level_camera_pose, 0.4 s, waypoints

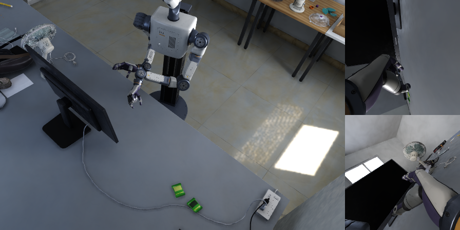R -232 1495 1471, -48 -10 -87, -82 -30 49, 96, tips 15 -12 123, 21 101 126, 4 107 125, -13 107 121, -28 104 102. L -102 1589 1244, 42 59 -69, 86 0 52, 29, tips 15 -16 125, 15 -77 125, 6 -44 75, -10 -40 66, -22 -40 59. Base. Camera 1688, 8 80 59, 100 -10 0
R442874618452490413418470549096t500500500i500500500m500500500r500500500l500500500 L474897561542559431586500552029t500500500i500500500m500500500r500500500l500500500 B500500500

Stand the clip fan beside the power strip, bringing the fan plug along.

Ri500504498m500499500 L475897561542559431586500552029i500499500r500499501 B497491500
